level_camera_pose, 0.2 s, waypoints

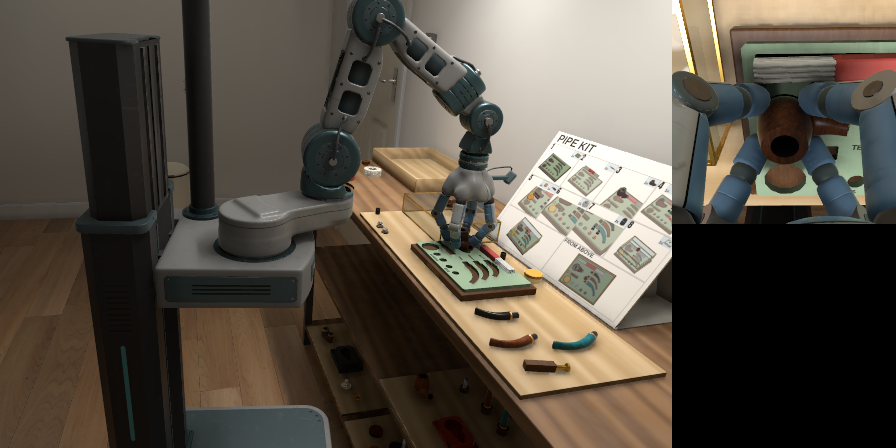R 301 422 1025, 0 100 0, -50 0 -87, 36, tips 0 -27 158, 28 0 158, 0 28 158, -28 0 158. Base. Camera 474, 2 37 93, 100 -6 0
R575606506500600500450500413036t500500500i500500500m500500500r500500500 B500500500

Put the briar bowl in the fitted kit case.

R575605506500600500450500413041t500497500i503500500m500503500r497500500
